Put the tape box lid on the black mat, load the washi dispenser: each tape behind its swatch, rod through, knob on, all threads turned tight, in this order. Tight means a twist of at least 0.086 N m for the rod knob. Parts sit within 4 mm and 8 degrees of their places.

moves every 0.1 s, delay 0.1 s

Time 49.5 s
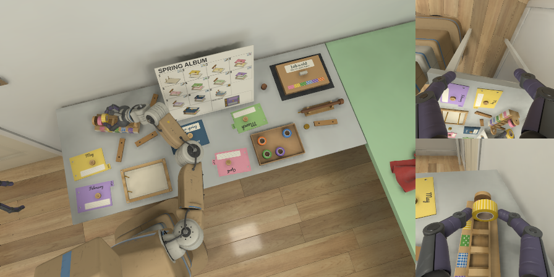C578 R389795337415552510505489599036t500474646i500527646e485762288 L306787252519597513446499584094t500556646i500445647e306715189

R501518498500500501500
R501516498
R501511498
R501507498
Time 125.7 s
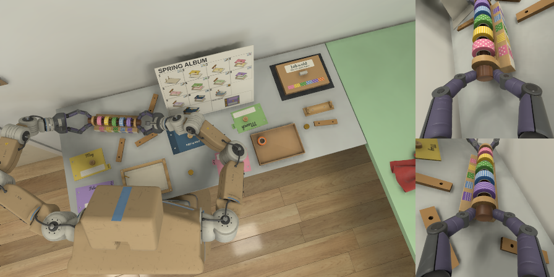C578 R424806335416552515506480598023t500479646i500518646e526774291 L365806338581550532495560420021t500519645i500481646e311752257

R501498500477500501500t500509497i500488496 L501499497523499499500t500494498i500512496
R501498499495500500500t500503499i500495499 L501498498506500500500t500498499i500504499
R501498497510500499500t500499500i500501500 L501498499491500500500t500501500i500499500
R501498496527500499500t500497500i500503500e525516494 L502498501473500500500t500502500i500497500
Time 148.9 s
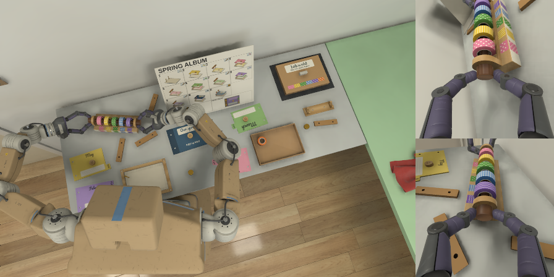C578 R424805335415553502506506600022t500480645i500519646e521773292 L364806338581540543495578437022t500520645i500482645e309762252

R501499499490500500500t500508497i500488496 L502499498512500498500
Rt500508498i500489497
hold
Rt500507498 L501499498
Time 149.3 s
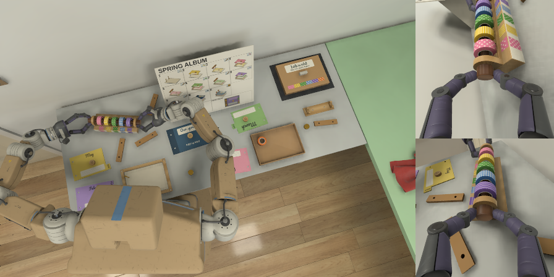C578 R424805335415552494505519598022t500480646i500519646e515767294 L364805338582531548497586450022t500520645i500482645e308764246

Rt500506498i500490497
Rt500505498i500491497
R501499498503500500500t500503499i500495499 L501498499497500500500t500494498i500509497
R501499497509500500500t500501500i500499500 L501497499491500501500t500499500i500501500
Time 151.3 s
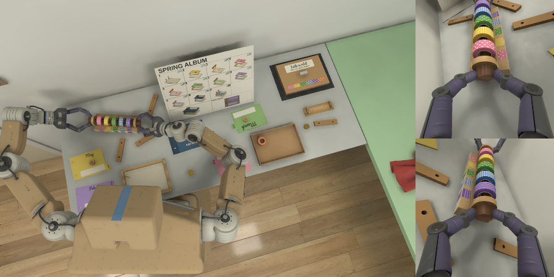C578 R424805334417547529505454589022t500480645i500518645e531782287 L365805338580558515494533406022t500520645i500482646e324750276

R502498501479500501500t500511497 L500500497523500499500t500489497i500517494
R502499502468500501500t500510497i500485495 L501502496534500498500
R501499502460499501500 L501501496542500498500t500489497i500516495
R501499501468500500500i500486496 L500500496535500498500t500490497i500515495
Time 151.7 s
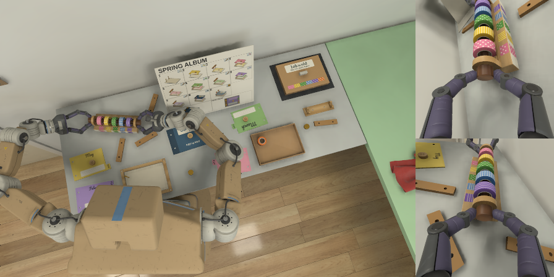C578 R424805335415553508505494600022t500480645i500519646e524775291 L364806338581545538495569428022t500520645i500482646e311760257

R501499500482500500500t500506498i500490497 L500500497520500498500t500493498i500510497
R501499499498500500500t500502499i500497499 L501499498503499499500t500498499i500503499
R501499497514500499500t500498500i500501500e515509498 L501498499488500500500t500501500i500499500
R501499496530500499500t500496500i500503500 L502498501470500501500t500503500i500497500
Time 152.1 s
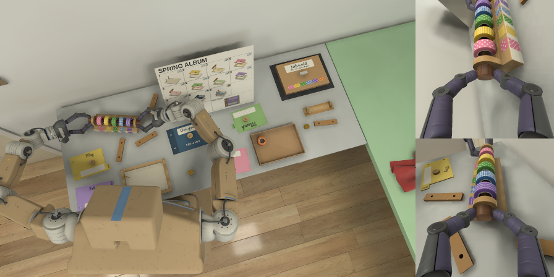C578 R424805335415553498505512599024t500479645i500519646e516768294 L364805338581535546496582443024t500522646i500481646e308763247

R501499496539500499500 L502498502458500501500i500497500
R502498496534500500500 L503496501463501501500
R501499496523500500500i500501500 L503495499474501501500i500497500
R500499497518500500500i500502500 L503497498479501501500
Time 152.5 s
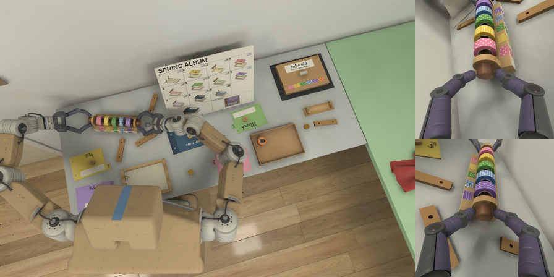C578 R424805335417550523505464593029t500476646i500522646e528778289 L364805339581554523495545411029t500524646i500478647e315758265

R501499498518500500500t500499500 L503499498480501501500t500501500i500498500e537473543
R502499498518500500500t500501501i500499501 L503497500481500502500t500498500i500502500
R501499498516500500500t500504501i500497501 L502496501483499502500t500496499i500506498
R501500498515500500500 L501497501485500502500t500499500i500501500
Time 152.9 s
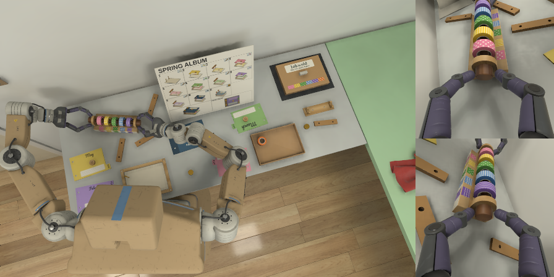C578 R424805334417543536504441581030t500476646i500523646e532783286 L364805339580560506494518402030t500524646i500477647e330748281

R500499498506500500500t500505498i500493498 L501497499494501501500t500495499i500508498
R501498499494500501500t500502500i500498500 L502498497506500500500t500487496i500518494
R500497500486500501500t500501500 L502501495514500499500t500481492i500527488e472509480
R500497500483500501500 L502501494518500500500t500483493i500522490e460518468
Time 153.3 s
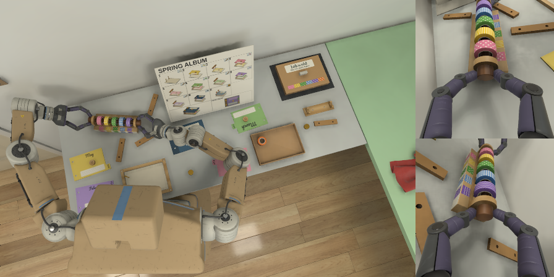C578 R424805334417542537504439579025t500479646i500521647e532785285 L365805339580560505494515401022t500521645i500482645e335746285

R501498500482500500500t500503499i500496499 L501499496520500500500t500485495i500520492e461522462
R501498500481500500500t500501499i500498499 L500498497520500500500t500488496i500519493
R501499500481500500500 L501499497519500499500i500518494
R501498502475500501500 L501501497526500499500t500488496i500516494
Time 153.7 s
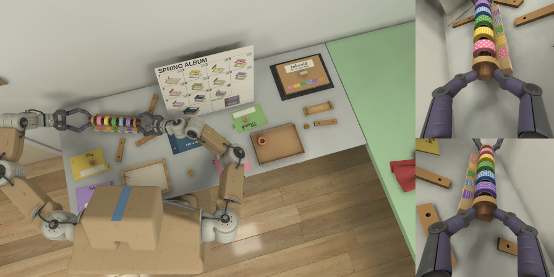C578 R424805334416549524505463593025t500479646i500521647e529780288 L364805338580556521494543410021t500520645i500482645e319754270

R501499503464500501500t500503499i500496499 L501502496539500498500t500489497i500515495
R501499501463500501500t500504499i500495499 L501501495540499498500t500490497i500514495
R501497500474500501500 L501500496529499498500t500491497i500513496
Rt500502500i500498500 Lt500496499i500507498
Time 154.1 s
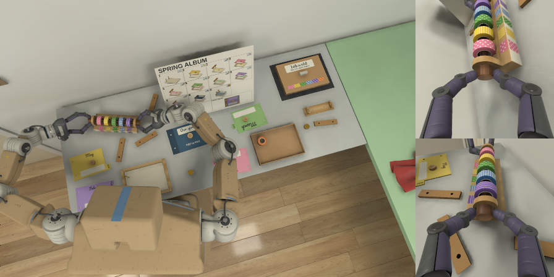C578 R424805335415552499505511599024t500479646i500520647e519771293 L364806338581537545496581442022t500520646i500482646e309763250

R501499499504500499500t500499500i500501500 L502498498497500499500t500500499i500501500
R501499498520500499500t500497500i500503500e519513496 L502497500480501500500t500502500i500498500
R501499496536500499500t500496500i500504500 L502498502463501501500t500503500i500497500
R502499495538500499500 L502497502459500502500
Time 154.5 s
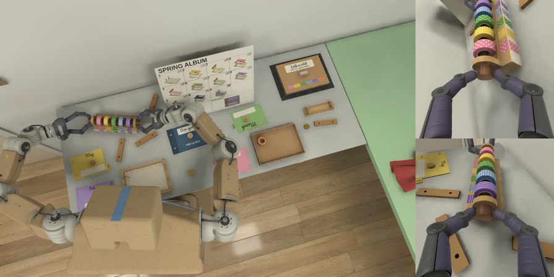C578 R424805335416553507505495600028t500477646i500522647e520771293 L364806338581543539496572431026t500522646i500480646e309763250

R502498496528500500500 L503495500469500502500t500502500
R500499497521500500500 L503496499477501501500i500498500
R500499497518500500500 L503498498480501501500i500498500
R501499498517500500500 L503497499480500501500i500498500e539473542
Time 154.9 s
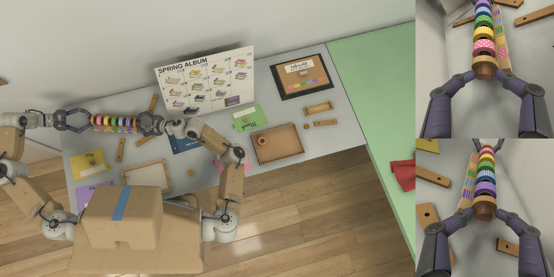C578 R424805334417548528504455589033t500475646i500524647e529780288 L364806338581557517494535407030t500524646i500478646e320755271

R502500498517500500500t500501500i500498500 L503496501481500502500i500501500
R501500497516500500500t500509497i500487496 L501496501484500502500t500492498i500513497
R501499498512501500500t500503499i500497499 L501496500489500502500t500496500i500504500
R500498498500500500500t500511497i500484495 L501498497500500501500t500491498i500513496
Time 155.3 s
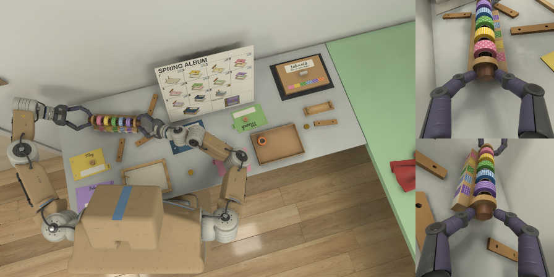C578 R424806334417541539504435576025t500479645i500520646e533785284 L365805339579561501494510401024t500522645i500481646e336746285

R500498499489500501500t500517494i500476490e496490507 L502500496511500499500t500485494i500521491e480506486
R500498500484500501500i500474489 L502501495516500499500t500486495i500520492e464514472
R501498500482500501500t500515494i500478490 L501499495519500500500e459520463
R501498501481500500500t500514495i500480492 L500498496520500500500t500489496i500518493e465522462
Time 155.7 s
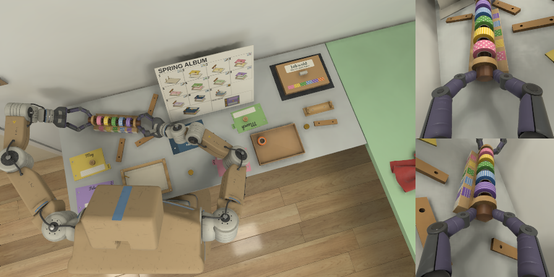C578 R424805334417545532505448585021t500480645i500518645e532783286 L365805339580559511494526404021t500519645i500481645e328748280

R501498501481500500500t500512496i500482494 L501499496520500499500t500489497i500518494
R501499501479500501500t500511496i500484494 L501500497523500499500t500489497i500517494
R501499502469500501500i500485495 L501501496534500499500
R501500502461500501500t500510497i500486495 L501501495542500498500t500490497i500515495
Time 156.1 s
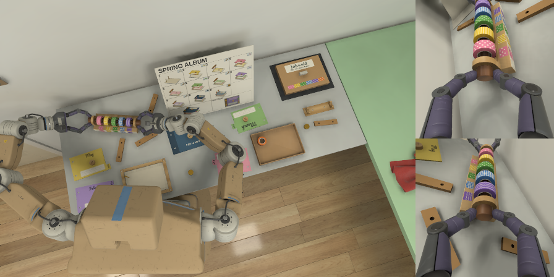C578 R424805335416551517506478597022t500480645i500518646e527778289 L365805339581551530494557418022t500520645i500482646e314757263

R501499501468500500500t500509497 L501500496534500497500t500492497i500513496
R501499500481500500500i500487496 L501500497521500498500t500493497i500511496
R501499499491500500500 L501499498510500499500t500494498i500509497
Rt500508497i500488496 L501499498t500495498i500508497
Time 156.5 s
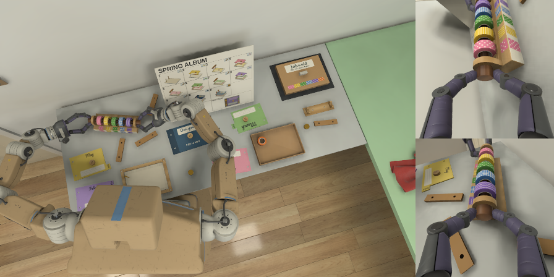C578 R424805335415552495506518598022t500480645i500518646e516768294 L364806338582532548496586449022t500520646i500481646e308764247

hold
Rt500508498i500489497
R501499498501500500500t500505499i500492498 Lt500496499i500506498
R500500497504500500500t500501500i500498500 L501498499495500500500t500499500i500502500
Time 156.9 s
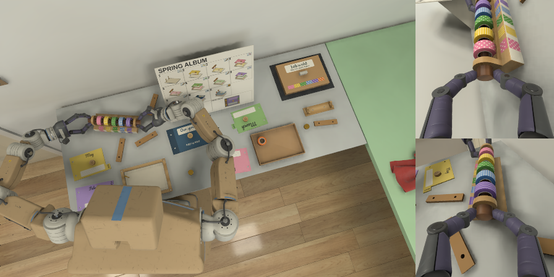C578 R424805335415552495506519598022t500480645i500519646e515767294 L364806338582531548497586450023t500521645i500481646e308764247

R499500497509501500500t500499500i500501500 L500497500487500501500t500501500i500499500
R499500496519501499500t500497500i500503500 L500497502474500501500t500503500i500496500
R500498496528500499500 L501497502465500502500
R501497497531500500500 L502497501462501502500
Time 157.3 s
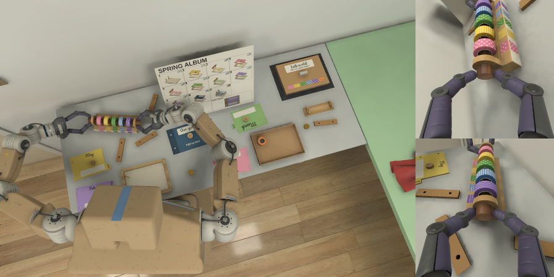C578 R424806335416554507507498600027t500477646i500521646e520772292 L364806339581544538496569428028t500523646i500479646e309762252

R501498497529500500500t500503500i500497500e519515491 L503497500464501502500t500497500i500503500
R500499496524500499500t500504500i500496500 L504495500469501502500t500496500e547464561
R501499496518500499500t500504500 L503495500476500502500t500496500e548469550
R501499497516500500500t500502499i500497499 L500495501481499502500t500496500i500499500e543479538
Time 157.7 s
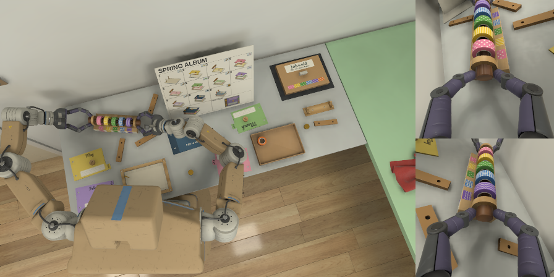C578 R423806334417549527506460591026t500479646i500521647e528779288 L364806339581558511494527404026t500521646i500479646e324751276

R501499498515500500500t500508497i500485495 L501496501482500502500t500495499i500508498e538489527
R501500498512500500500t500516493i500475489 L501497499486501502500t500488495i500518493e526497517
Rt500518493i500471487 L501498498493501501500t500481491i500527488
Rt500518493i500471487 Lt500481491i500526488
